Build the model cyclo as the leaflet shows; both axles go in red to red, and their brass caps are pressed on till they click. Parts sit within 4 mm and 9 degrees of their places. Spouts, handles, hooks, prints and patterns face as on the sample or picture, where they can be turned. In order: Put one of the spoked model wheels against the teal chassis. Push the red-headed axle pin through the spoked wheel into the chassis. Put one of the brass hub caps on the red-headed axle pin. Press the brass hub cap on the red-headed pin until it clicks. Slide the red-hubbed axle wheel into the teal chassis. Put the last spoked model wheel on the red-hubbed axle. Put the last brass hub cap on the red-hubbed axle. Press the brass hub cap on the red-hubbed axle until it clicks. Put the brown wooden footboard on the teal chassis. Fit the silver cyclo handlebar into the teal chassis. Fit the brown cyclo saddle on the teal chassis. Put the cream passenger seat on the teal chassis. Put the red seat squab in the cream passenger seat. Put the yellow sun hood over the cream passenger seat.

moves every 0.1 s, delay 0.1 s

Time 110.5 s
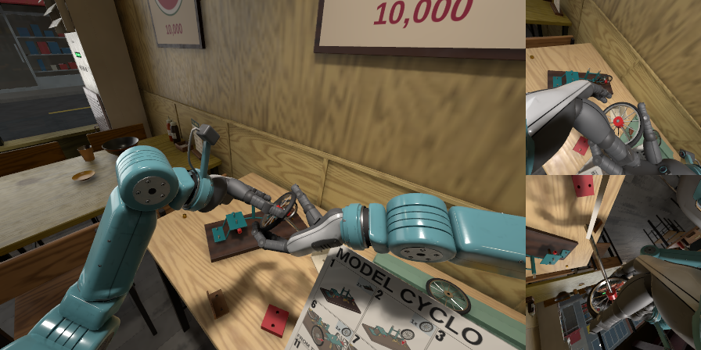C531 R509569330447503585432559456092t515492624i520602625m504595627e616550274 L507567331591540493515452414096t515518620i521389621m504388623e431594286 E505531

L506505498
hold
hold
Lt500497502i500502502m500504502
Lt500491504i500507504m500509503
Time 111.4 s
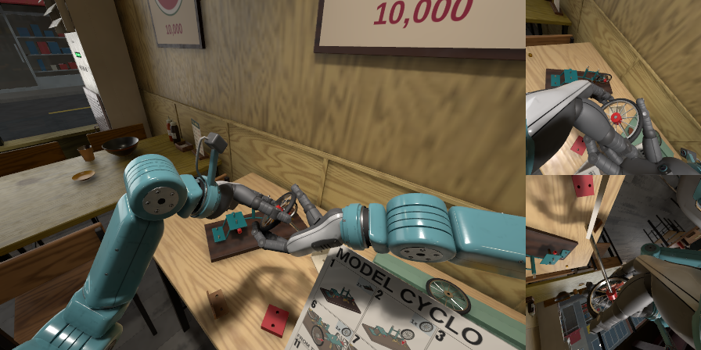C531 R509569330447503585432559456091t515492624i520602625m504595627e616550274 L509568330591540494515452413093t515508624i521399625m504400625e433596285 E505531

Lt500485504i500507503m500500501
Lt500482504i500511504m500504501
Lt500479503i499514503m500508500
Li499517503
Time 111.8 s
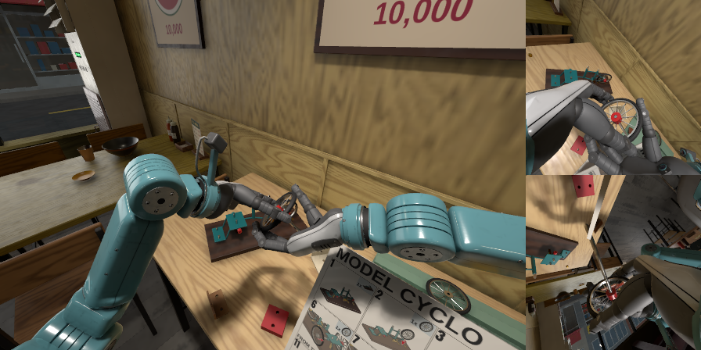C531 R509569331447503585432559456091t515492624i520602625m504595627e616550274 L509568330591540494515452413094t515507625i521397625m504399626e433596285 E505531

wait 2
Lt501479503
Rt499513503i499491503m501499500
Rt500504501i500497501
R501499500t500499500i500501500m500501500
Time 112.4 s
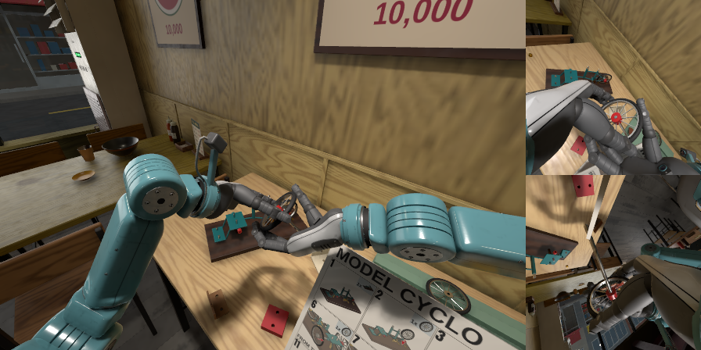C531 R509569330447503585432559456092t515491624i521602625m504595627e616551274 L509568330591540494515452413092t515507625i521399625m503401625e432596285 E505531

Ri499501500m500502500
Rt500499499i499501499m500502500
Rt500498499i499502499m500503500
Rt500495498i499506497m500508500
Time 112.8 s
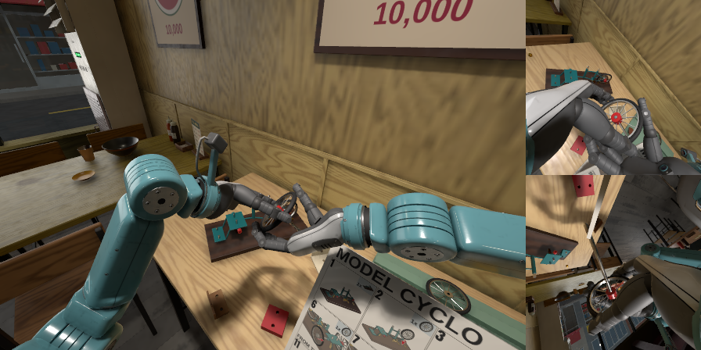C531 R510569330447502585432559456095t516490624i521604625m504597627e616550273 L509568330591540494515452413092t516507625i521399625m503401625e433596285 E505531

Rt499494498i500509496m500514497
Ri500506497m500511497
Ri501501500m500506497
Rt500499499i501498501
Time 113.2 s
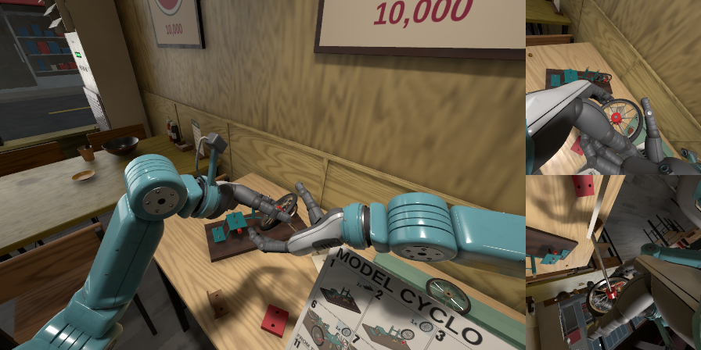C531 R510569330447503585432559456096t515485622i521612621m504610624e616550273 L509569330591540494515452413091t515507625i521399625m503401625e433596285 E505531

R503501494
R506501487
R508501480 L500500500
R509501477
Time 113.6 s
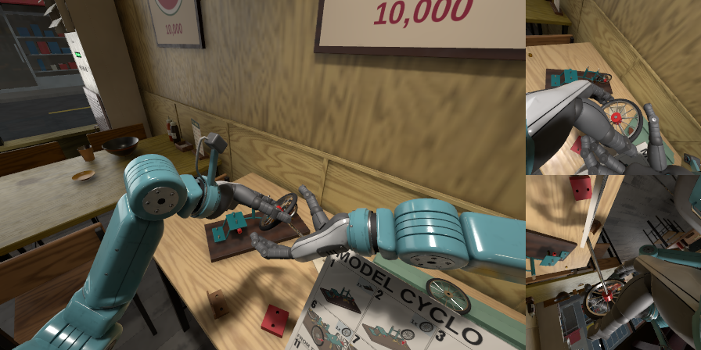C531 R511569327447503585432559456096t515484621i521610622m504610623e618551272 L509568330591540494515452413091t515507625i521399625m503401625e432596285 E505531

R508502480
R506501485
R503501492
R501500498
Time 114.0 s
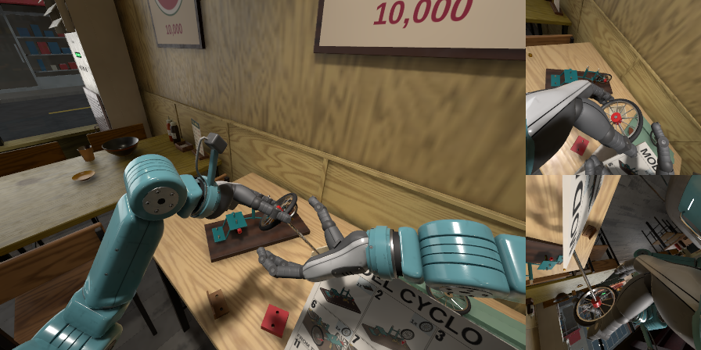C531 R514569319447503585432559456096t515484621i521610622m504610623e622552266 L509569330591540494515452413091t515507625i521399625m503401625e432596285 E505531

hold
hold
L498501501501502502500
L496503502503504505500
L494505504506506509500
